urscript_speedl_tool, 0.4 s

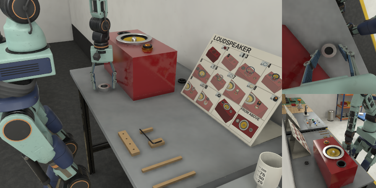R -172 522 1077, 0 100 0, -99 0 -14, 76. Base. Camera 549, 0 47 88, 100 0 0

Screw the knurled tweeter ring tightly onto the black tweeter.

speedl(in_tool([0.000, 0.000, 0.000, 0.00, 0.00, 0.00]), a=5)
rq_move(206)
set_base([0.000, 0.000, 0.000])
